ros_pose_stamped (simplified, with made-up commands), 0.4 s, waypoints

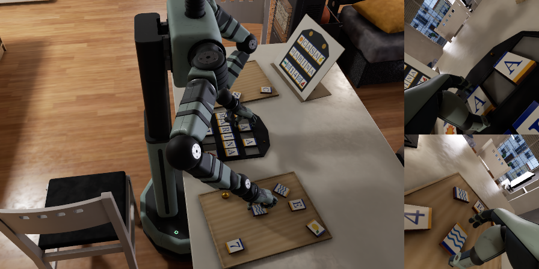R 230 -420 50, 0 0 -100, 100 8 0, 67, tips 13 0 105, 20 79 105, 5 79 105, -8 34 55. L 267 5 21, 2 0 -100, -100 -2 -2, 54, tips 13 -7 105, 20 -74 105, 5 -74 105, -8 -36 47. Base. Camera -74 -1090 1170, 9 68 -73, 99 -13 0
right_pose: {position: {x: 0.2296, y: -0.4196, z: 0.0497}, orientation: {x: -0.678, y: -0.735, z: 0.000, w: 0.002}}
right_gripper: {position: 0.0670}
right_thumb: {thumb_x: 0.0129, thumb_y: -0.0003, thumb_z: 0.1047}
right_index: {index_x: 0.0204, index_y: 0.0794, index_z: 0.1053}
right_middle: {middle_x: 0.0054, middle_y: 0.0792, middle_z: 0.1051}
right_ring: {ring_x: -0.0082, ring_y: 0.0336, ring_z: 0.0554}
left_pose: {position: {x: 0.2669, y: 0.0050, z: 0.0215}, orientation: {x: -0.713, y: 0.701, z: -0.008, w: 0.006}}
left_gripper: {position: 0.0541}
left_thumb: {thumb_x: 0.0130, thumb_y: -0.0070, thumb_z: 0.1048}
left_index: {index_x: 0.0196, index_y: -0.0736, index_z: 0.1050}
left_middle: {middle_x: 0.0053, middle_y: -0.0737, middle_z: 0.1053}
left_ring: {ring_x: -0.0082, ring_y: -0.0359, ring_z: 0.0474}
base: {forward: 0.0000, left: 0.0000, turn_left: 0.000}

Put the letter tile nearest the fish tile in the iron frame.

right_pose: {position: {x: 0.2298, y: -0.4194, z: 0.0498}, orientation: {x: -0.678, y: -0.735, z: 0.000, w: 0.001}}
right_gripper: {position: 0.0667}
right_thumb: {thumb_x: 0.0130, thumb_y: -0.0003, thumb_z: 0.1048}
right_index: {index_x: 0.0204, index_y: 0.0796, index_z: 0.1053}
right_middle: {middle_x: 0.0053, middle_y: 0.0794, middle_z: 0.1051}
right_ring: {ring_x: -0.0082, ring_y: 0.0336, ring_z: 0.0555}
left_pose: {position: {x: 0.2667, y: 0.0051, z: 0.0210}, orientation: {x: -0.713, y: 0.701, z: -0.010, w: 0.003}}
left_gripper: {position: 0.0615}
left_thumb: {thumb_x: 0.0130, thumb_y: -0.0027, thumb_z: 0.1048}
left_index: {index_x: 0.0196, index_y: -0.0775, index_z: 0.1050}
left_middle: {middle_x: 0.0053, middle_y: -0.0776, middle_z: 0.1053}
left_ring: {ring_x: -0.0081, ring_y: -0.0355, ring_z: 0.0476}
base: {forward: -0.0001, left: -0.0001, turn_left: 0.000}
